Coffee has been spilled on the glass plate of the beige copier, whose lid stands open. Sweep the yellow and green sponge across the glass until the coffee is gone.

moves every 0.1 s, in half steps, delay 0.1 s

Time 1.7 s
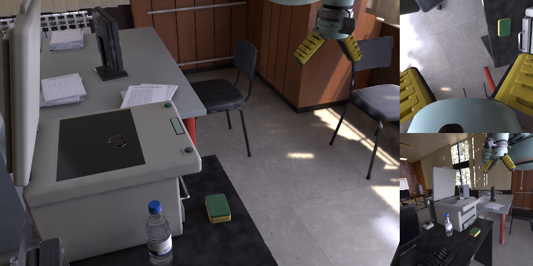C533 R568581445497600494401496486087e540531475

hold
R508502498499500496500
R517506493495500491500
R530518482490502482500
R543530472482506470500
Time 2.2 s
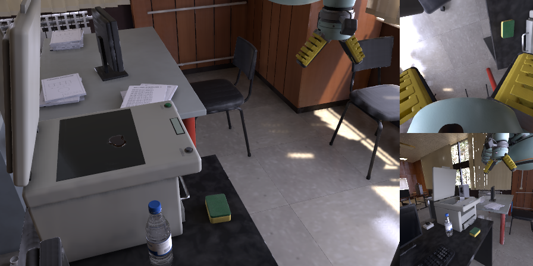C533 R572583443505599490401503487087e540533475

R539534471482508470500
R521528479486506477500
R512518486489504487500
R506516486490504488500
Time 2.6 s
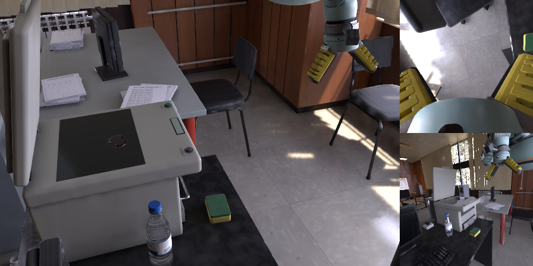C533 R577588439517597481402516490087e537538476

R503520489493506490500
R496524489494508489500e529602531
R500522487494510489500e537580537
R498532486493510490500e531564532
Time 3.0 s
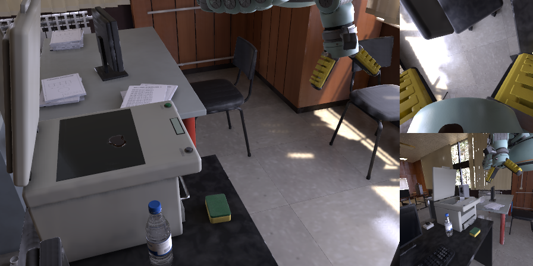C533 R577591436524594475403523494087e541551480

R491548490493512492500e522562531
R487544485489512491500e522558535
R477554486489516491500e527566540
R474562489489516493500e527568540
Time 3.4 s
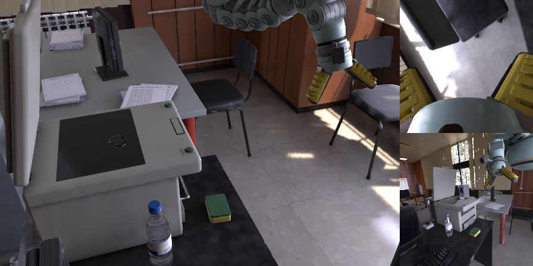C533 R575599434527591467404529500087e545564487

R464570492488518495500e522572543
R454580500487518498500
R444588509486520502500
R436592516483520505500
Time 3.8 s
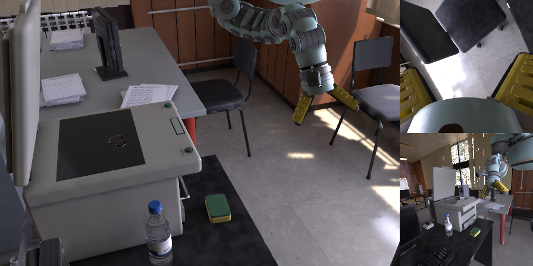C533 R566614433524587457405531509087e548578496

R427594527483520507500e494586567
R418594540485520511500e482594577
R416586547481520514500e466598580
R415580556482518516500e447596586
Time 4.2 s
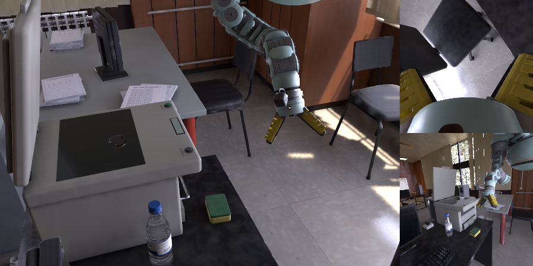C533 R550633440512583445405526519087e545595510

R414570561481516519500e430588589
R410560566481514521500e414576592
R410552572481510521500e415558598
R409540577480508523500
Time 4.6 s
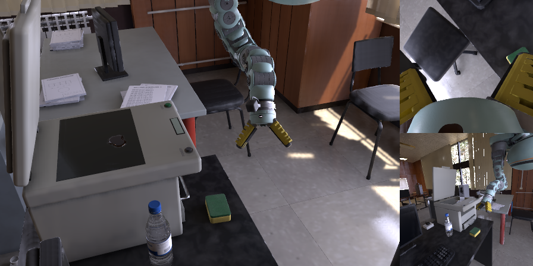C533 R530646455494574433404515525087e530611529

R414530579483506524500
R421516575483504524500
R431506561484502522500
R453502544488500516500
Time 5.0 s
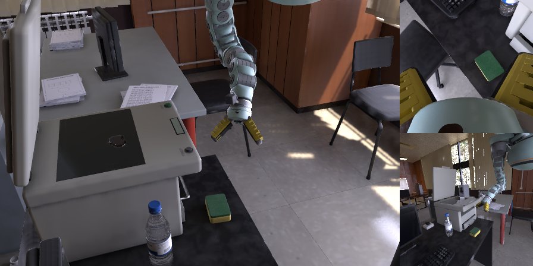C533 R516649470482564426404503526087e520613548

R473500527495500510500
R487500512
hold
hold
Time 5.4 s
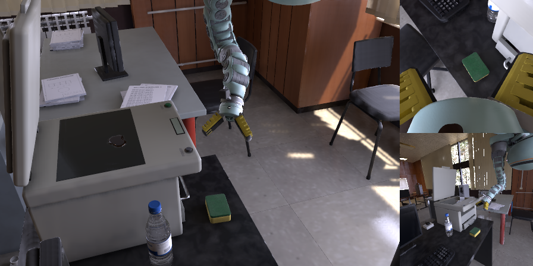C533 R513648472480563425403500526087e518613553

hold
hold
R500504500
R500514500e509514501
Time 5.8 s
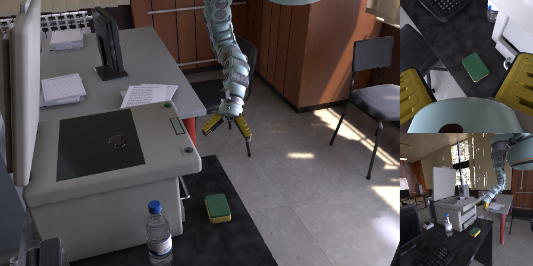C533 R513649472480563425403500526087e518613553

R500528500e509530501
R501544502e504544501
R500554500e500548500
R500558500e502550499
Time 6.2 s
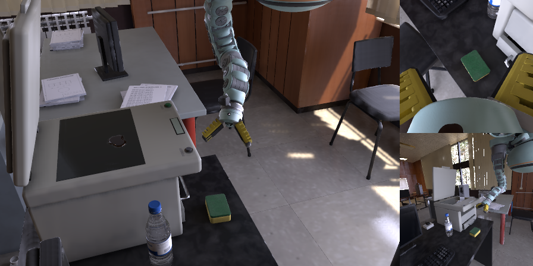C533 R513658472480563425404500526087e520621553

R500554500e502550499
R500550500e500548500
R500546500e498546501
R500546500e500546500
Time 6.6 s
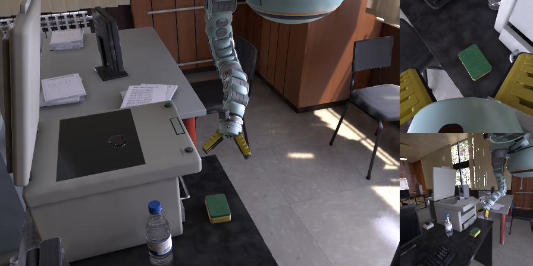C533 R513668472480563425404500526087e520631553

R502544499e500546500
R502544499e500546500
R500546500e500546500
R498546501e500546500
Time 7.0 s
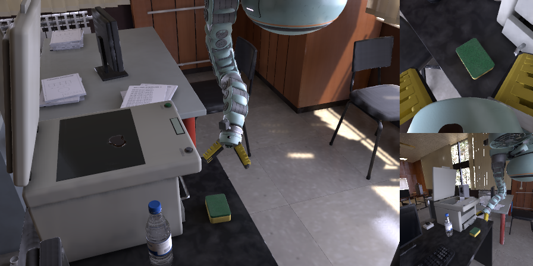C533 R513678472480563425404500526087e520640553

R500544500e498546501
R500536500e498544501
R500528500e499536503
Re500520500
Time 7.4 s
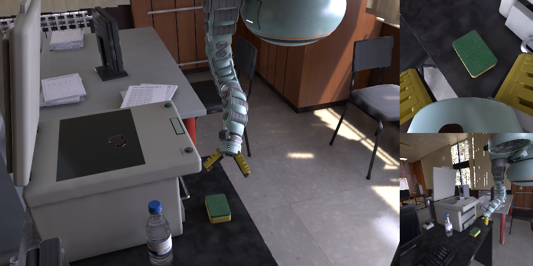C533 R513684472480563425403500526087e520649553

hold
hold
R500502500
hold
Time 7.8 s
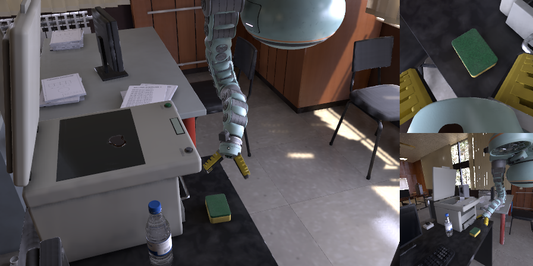C533 R513684472480563425403500526087e520649553

hold
hold
hold
hold
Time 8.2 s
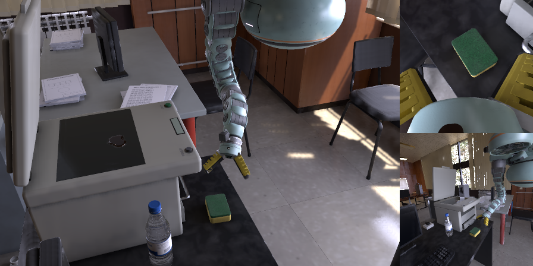C533 R513684472480563425403500526087e520649553

hold
hold
hold
R499504496498496501500
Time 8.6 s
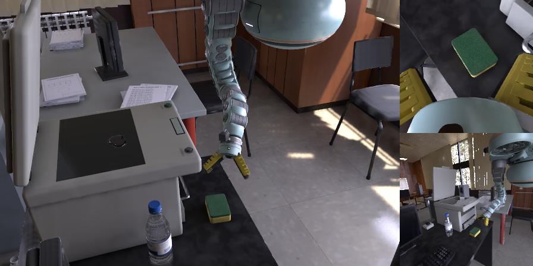C533 R513684472480563425403500526087e520649553

R496510493498492501500
R489520485498486501500
R487530479498478501500
R483538472498472501500
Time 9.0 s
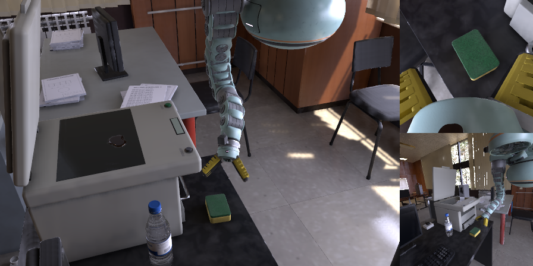C533 R512689468488561422401500514087e512651551

R478542471499470498500
R478542471499470498500
R480538471497472499500
R487536473498480501500
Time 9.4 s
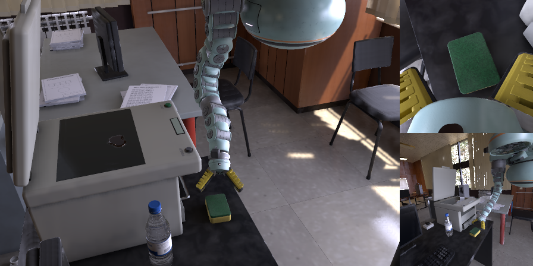C533 R508696463503560420400500497087e497651543

R493536477500490500491
R500530481
R504522486
R502512493500498500500
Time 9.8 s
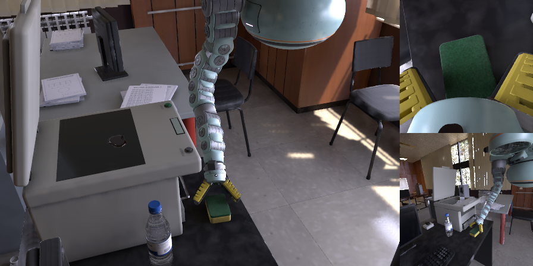C533 R507703458506560420400500492083e496653537

hold
hold
R501502502500500500463
hold
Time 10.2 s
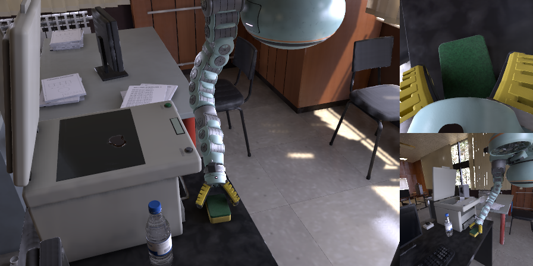C533 R507703458507560420400500492072e496653536

hold
hold
hold
hold
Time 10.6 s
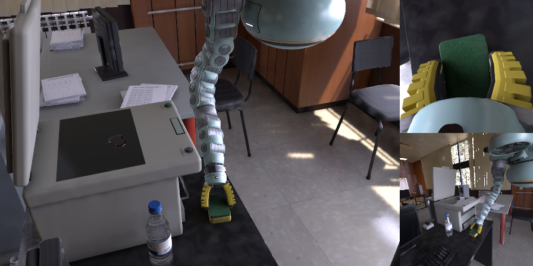C533 R507703458507560420400500492048e496653537

hold
hold
hold
hold
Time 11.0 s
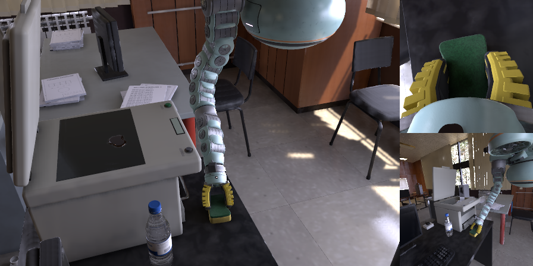C533 R507703458507560420400500492045e496653537

R500490500
R500474500
R504454505
R510442512
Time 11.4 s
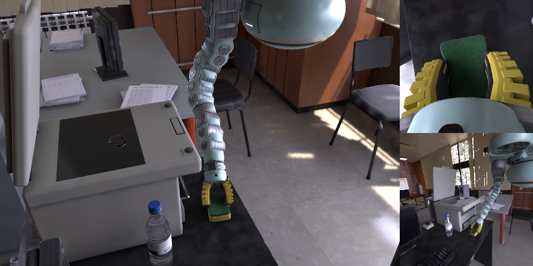C533 R507698459507560421400500492045e493651538

R511450515
R512466511
R506484505
hold
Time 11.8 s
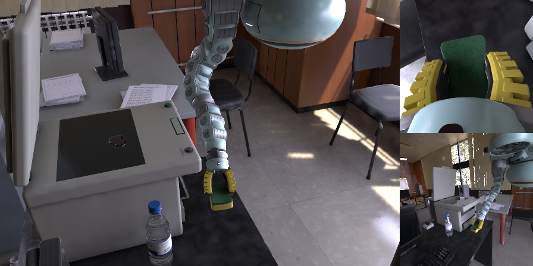C533 R509691462507561421400500492045e492647541

hold
hold
hold
R500496500
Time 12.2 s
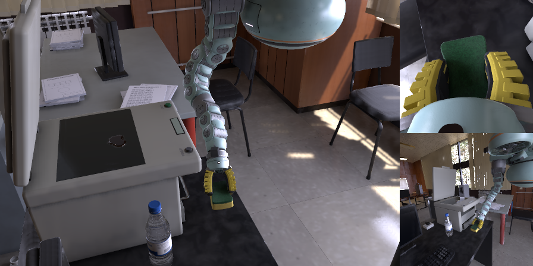C533 R509691462507560421400500492045e492647541

R500488500e508492504
R500476500e509480503
R502462499e507464502
R500452500e500454500
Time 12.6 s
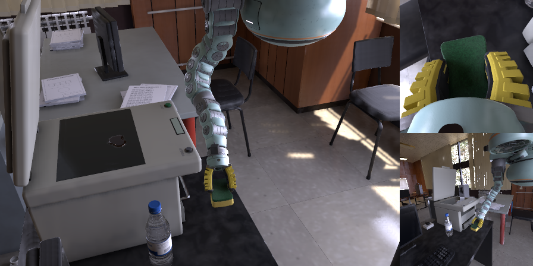C533 R509686461507560420400500492045e493643541

R500442500e496446499
R500442500e494446500
R500452500e497452499
R498456501e500454500
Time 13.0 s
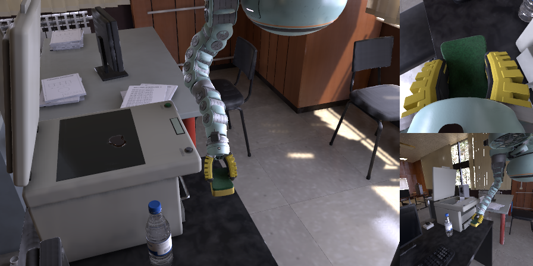C533 R510675462507560420400500491045e492633541

R498456501e500454500
R498454501e500454500
R500456500e500456500
R500458500e502458499
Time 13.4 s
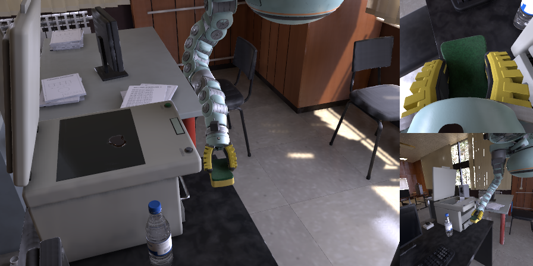C533 R509666462507560420400500491045e492624541

R500456500e500456500
R500456500e500456500
R500456500e500456500
R500456500e500456500
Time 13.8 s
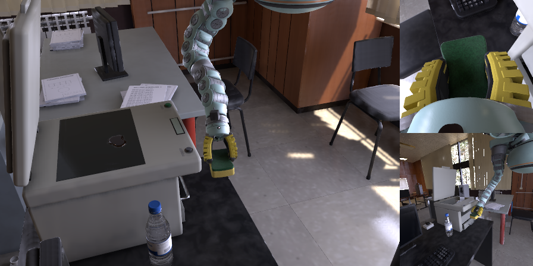C533 R510657462507560420400500491045e492615541

R500456500e500456500
R499460498e502458499
R500470500e506462500
R500480500e506474500
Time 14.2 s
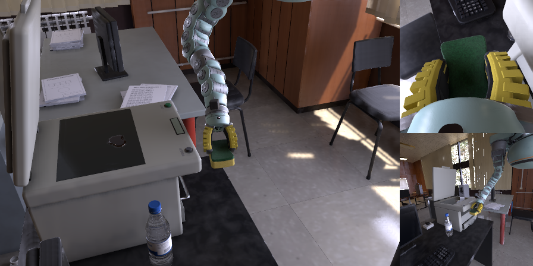C533 R509649462507560421400500492045e492607541

Re503490501
hold
hold
hold
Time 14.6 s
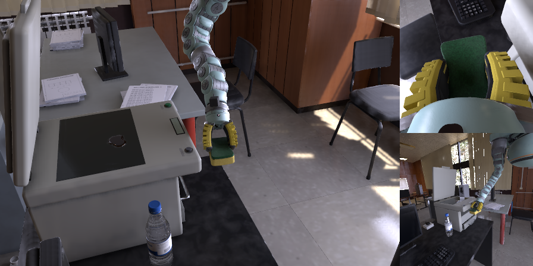C533 R509648462507560421400500491045e493605541

hold
R500486500500504500500
R500470500500510500500
R500442500502520499500
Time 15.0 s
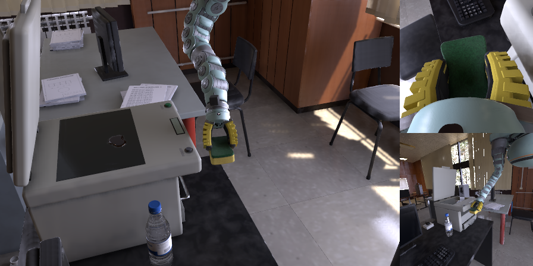C533 R509646462505560420400500494045e493605542

R497420499504526501500
R489406499504534501500
R471410503502538499500
R444434509502540499500
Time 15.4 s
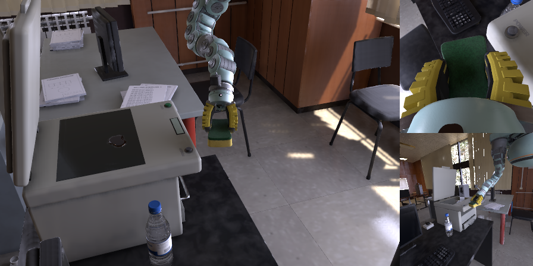C533 R506627463486562423402501518045e497600541

R418458513501540502500e511492507
R399480519501540502500e507498515
R390494522500540500500e501502516
R384502524498538501500e493502513
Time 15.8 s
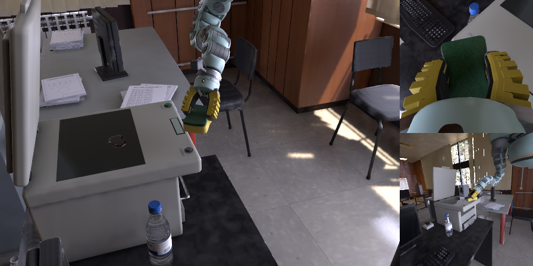C533 R486623466466563430410500544045e498599543

R386502523498536501500e490502507
R386502525499536503500e487502500
R386502525499538503500e483504493
R386502525499538503500e479504488
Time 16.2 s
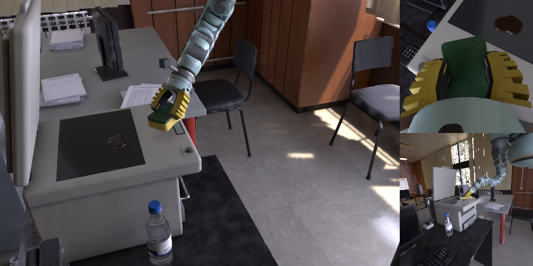C533 R466623471451562438422500562045e496600544

R386502525499538503500e475502481
R386502525501536502500e471500475
R390502524501536502500
R394502523501534502500
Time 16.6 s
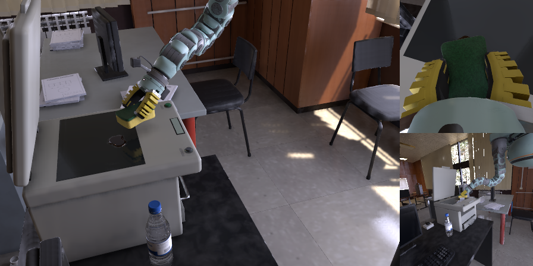C533 R443624475437561452440500580045e490600539

R406502521499532503500
R430500516500524500500
R457500509500516500500
R480500504
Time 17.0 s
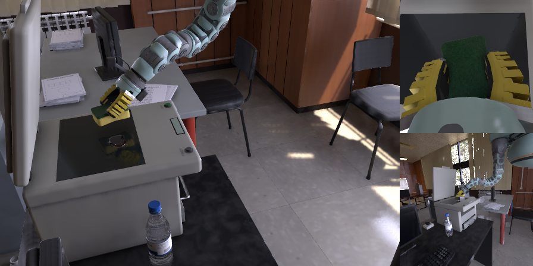C533 R428624479429561463454500589045e484599534

hold
hold
hold
R500500500
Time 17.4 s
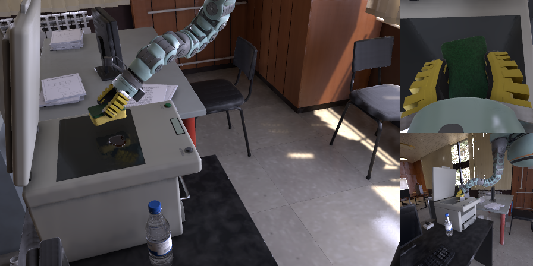C533 R427624479429560464455500589045e484599534

R497506497
R491516492
R485530486
R480544483
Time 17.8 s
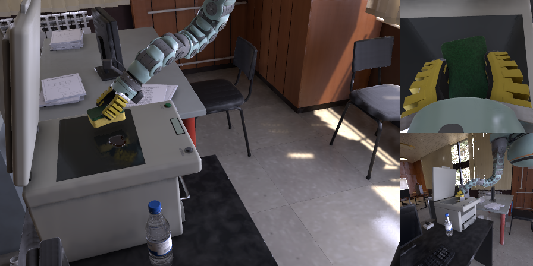C533 R425628477429561464455500589045e483600532

R484546482
R495534478
R508518466
R518508444
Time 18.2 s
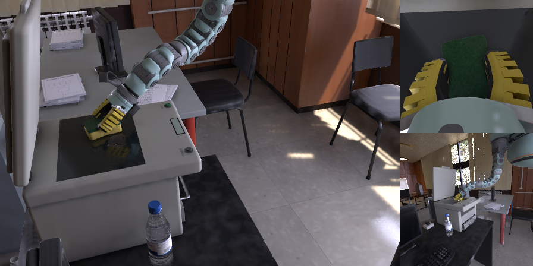C533 R424634472429560464455500589045e483602527

R525502421
R530502409500500500500
R532504408
R531500406
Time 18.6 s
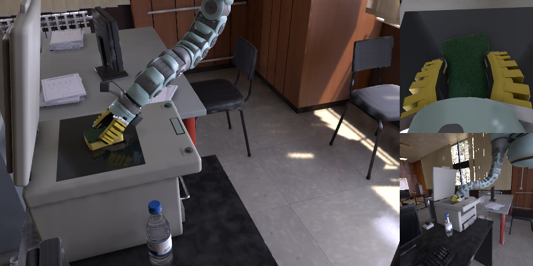C533 R428634457428560465455500590045e486601511

R532500416
R536502428
R541502458
R548502491
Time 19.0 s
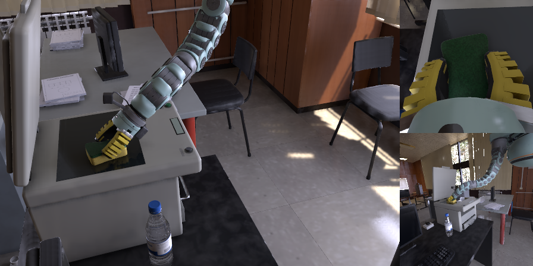C533 R434634442428560464455500590045e490597498

R533504532
R507504561
R483504581
R474504590e488522581
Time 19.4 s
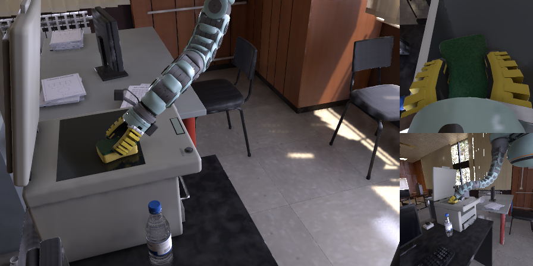C533 R438634452429560464455501589045e492601509

R471504593e488518583
R471504593
R474504590
R482502581
